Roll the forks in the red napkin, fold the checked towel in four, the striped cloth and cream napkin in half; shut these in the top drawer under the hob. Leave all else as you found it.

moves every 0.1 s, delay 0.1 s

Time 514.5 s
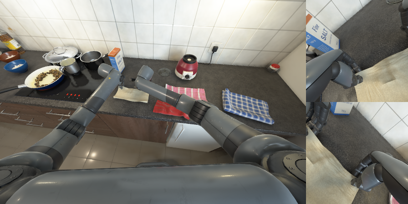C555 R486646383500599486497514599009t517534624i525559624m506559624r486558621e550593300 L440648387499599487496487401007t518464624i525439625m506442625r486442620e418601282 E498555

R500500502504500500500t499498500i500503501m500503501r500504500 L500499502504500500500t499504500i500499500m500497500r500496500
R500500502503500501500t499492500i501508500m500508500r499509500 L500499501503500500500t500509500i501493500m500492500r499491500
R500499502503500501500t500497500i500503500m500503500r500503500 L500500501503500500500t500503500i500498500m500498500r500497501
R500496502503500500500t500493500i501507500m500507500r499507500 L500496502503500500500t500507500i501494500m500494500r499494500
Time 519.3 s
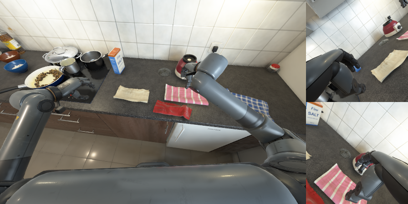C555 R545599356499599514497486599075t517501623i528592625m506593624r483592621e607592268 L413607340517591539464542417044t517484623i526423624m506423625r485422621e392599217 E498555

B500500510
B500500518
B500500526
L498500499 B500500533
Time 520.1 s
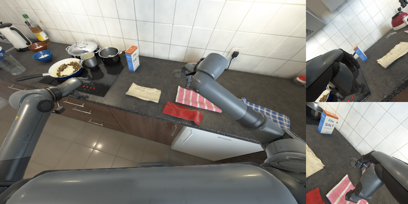C555 R545600356499599514497486599075t517501623i528592625m506593624r483592621e608592266 L413607340517591539464542417044t517484623i526423624m506423625r485422621e392599219 E498555

R499499500 L499500499 B500500561
B500500566
B500500570
B500500574
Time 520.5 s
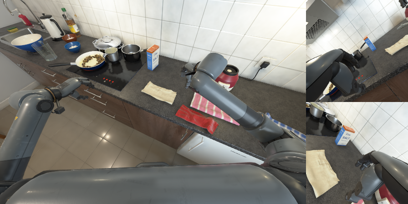C555 R545599357499599514497486599075t517501623i528592625m506593624r483592621e607592268 L413608340517591539464542417044t517484623i526423624m506423625r485422621e392599217 E498555

R500500500500499500500 B500500578
B500500580
B500500582
L500500499500499500500 B500500584
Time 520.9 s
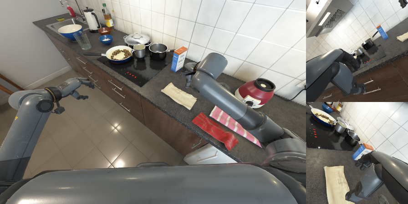C555 R545600357499599514497486599075t517501623i528592625m506593624r483592621e609592265 L413607340517591539464542417044t517484623i526423624m506423625r485422621e392599220 E498555

B500500585
B500500585
L500499500 B500500584
B500500583
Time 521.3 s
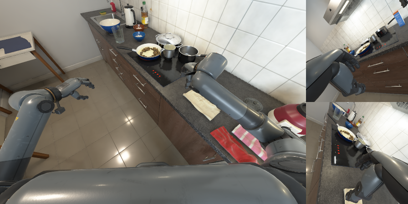C555 R545600357499599514497486599075t517501623i528592625m506593624r483592621e609592265 L413608340517591539465542417044t517484623i526423624m506423625r485422621e392600220 E498555

B500500582
B500500579
B500500576
B500500572
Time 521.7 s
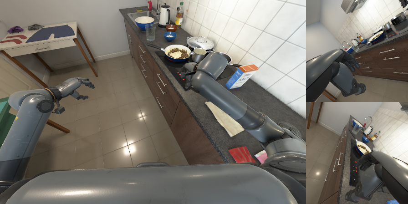C555 R545600357499599514497486599075t517501623i528592625m506593624r483592621e609592265 L413607340517591539465542417044t517484623i526423624m506423625r485422621e392599220 E498555

B500500568
B500500563
B500500558
L501500500 B500500553
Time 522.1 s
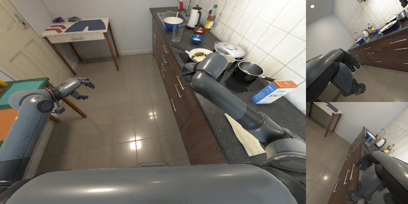C555 R545599357499599514497486599075t517501623i528592625m506593624r483592621e608592266 L413607340517591539465542417044t517484623i526423624m506423625r485422621e392599219 E498555

B500500547
B500500541
R501500499 B500500534
B500500527
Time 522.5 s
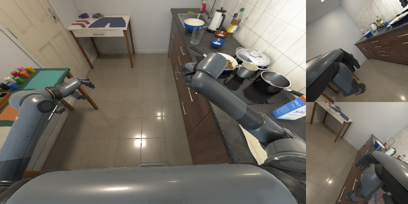C555 R545599357499599514497486599075t517501623i528592625m506593624r483592621e608592267 L413607340517591539465542417044t517484623i526423624m506423625r485422621e392600218 E498555

L501500501500501500500 B500500520
R501500500500501500500 B500500514
R502500500 L501500501
R501500500 L501500500 B505500501
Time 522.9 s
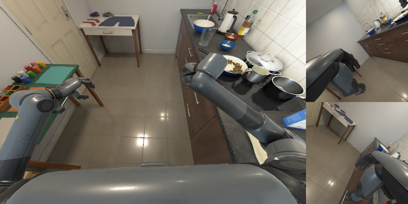C555 R545599356500599514497486599075t517501623i528592625m506593624r483592621e608592268 L413607340517591539464542417044t517484623i526423624m506423625r485422621e392599218 E498555

B516500499
B530500500
B543500500
B552500500
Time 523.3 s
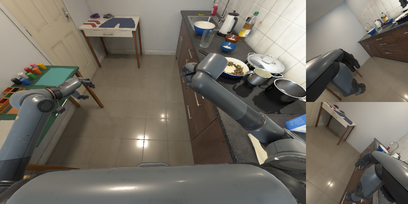C555 R545599357500599515497485599075t517501623i528592625m506593624r483592621e607592268 L413607341517590539464543417044t517484623i526423624m506423625r485422621e392600217 E498555

B558500500
B559500500
B557500501
B551500501
